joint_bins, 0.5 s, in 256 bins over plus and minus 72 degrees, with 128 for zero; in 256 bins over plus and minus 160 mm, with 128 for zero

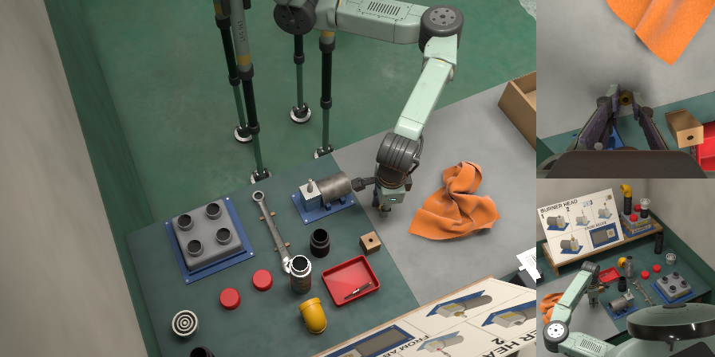R joints -50 96 89 99 84 90 58, 745 4 20, 0 0 -100, 96 -29 0, 19. Torso joints 587. Camera 1213 -384 1184, -49 12 -87, 35 93 -7

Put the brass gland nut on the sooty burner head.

129 134 122 128 121 133 115 0 128
